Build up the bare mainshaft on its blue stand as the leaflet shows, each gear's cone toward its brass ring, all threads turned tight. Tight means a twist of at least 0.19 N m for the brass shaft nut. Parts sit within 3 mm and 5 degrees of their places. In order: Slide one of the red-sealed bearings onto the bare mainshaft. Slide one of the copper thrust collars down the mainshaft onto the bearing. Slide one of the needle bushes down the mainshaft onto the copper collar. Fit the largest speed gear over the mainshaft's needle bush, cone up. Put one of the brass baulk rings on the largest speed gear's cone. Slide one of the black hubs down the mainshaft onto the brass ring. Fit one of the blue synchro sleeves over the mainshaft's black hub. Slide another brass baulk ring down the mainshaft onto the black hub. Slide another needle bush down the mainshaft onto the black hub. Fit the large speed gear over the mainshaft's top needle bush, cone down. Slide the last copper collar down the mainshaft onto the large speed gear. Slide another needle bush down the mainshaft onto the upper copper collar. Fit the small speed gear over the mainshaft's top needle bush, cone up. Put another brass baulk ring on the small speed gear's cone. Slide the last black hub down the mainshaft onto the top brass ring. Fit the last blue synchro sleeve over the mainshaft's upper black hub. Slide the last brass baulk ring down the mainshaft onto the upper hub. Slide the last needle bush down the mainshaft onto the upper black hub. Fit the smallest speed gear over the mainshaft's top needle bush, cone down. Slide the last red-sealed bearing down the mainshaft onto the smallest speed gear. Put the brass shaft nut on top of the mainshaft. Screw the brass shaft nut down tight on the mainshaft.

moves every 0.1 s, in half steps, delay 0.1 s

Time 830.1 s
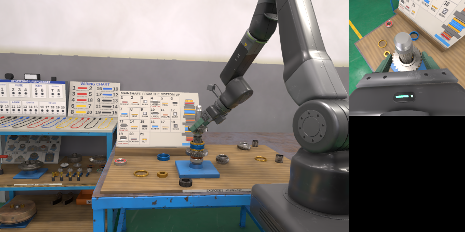C509 R525549501439570538552500585081e572425436

R503524496
R502530499
R502532499
R501524497
R503512496
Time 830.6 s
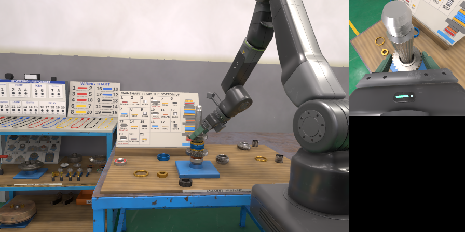C509 R525556501439570537552500585081e571429442

R503502496
hold
hold
R501500497500500500514
hold
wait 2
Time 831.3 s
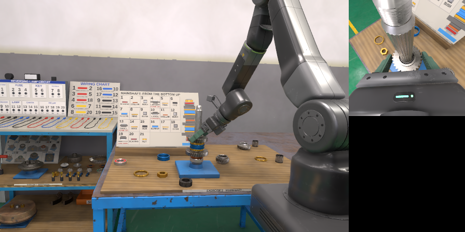C509 R525558501439570538552500585081e571430444

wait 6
R499498498
hold
hold
hold
R532504483
